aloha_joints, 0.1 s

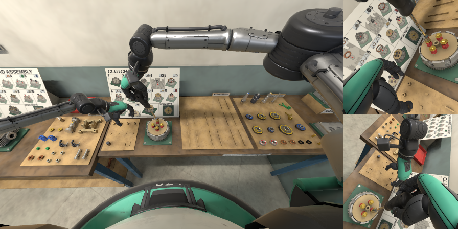R joints 99 14 -96 92 91 -62 -5, 429 103 275, 12 -25 -96, 17 96 -23, 25, tips 15 28 124, 22 67 126, 4 68 125, -12 62 122, -27 64 109. L joints 63 70 -86 111 68 -37 10, 446 217 113, -2 -1 -100, -80 60 1, 60, tips 15 -9 124, 23 -84 126, 6 -84 125, -10 -41 66, -21 -39 59. Torso joints 412. Base. Head -3 51. Camera 79 -3 596, 62 -3 -78, -5 -100 0
[1.107, 1.217, -1.506, 1.934, 1.182, -0.648, 0.174, 0.63, 0.015, -0.009, 0.124, 0.023, -0.084, 0.126, 0.006, -0.084, 0.125, -0.010, -0.041, 0.066, -0.021, -0.039, 0.059, 1.723, 0.244, -1.672, 1.600, 1.588, -1.079, -0.092, 0.26, 0.015, 0.028, 0.124, 0.022, 0.067, 0.126, 0.004, 0.068, 0.125, -0.012, 0.062, 0.122, -0.027, 0.064, 0.109, 0.412, 0.000, 0.000, 0.000, -0.051, 0.888]

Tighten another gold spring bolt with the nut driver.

[1.111, 1.216, -1.504, 1.937, 1.183, -0.653, 0.176, 0.63, 0.015, -0.009, 0.124, 0.023, -0.084, 0.126, 0.006, -0.084, 0.125, -0.010, -0.040, 0.066, -0.021, -0.039, 0.059, 1.713, 0.366, -1.669, 1.679, 1.580, -0.992, -0.007, 0.11, 0.019, 0.059, 0.111, 0.020, 0.046, 0.118, 0.005, 0.054, 0.121, -0.012, 0.062, 0.122, -0.027, 0.064, 0.109, 0.410, 0.000, 0.000, 0.000, -0.053, 0.886]
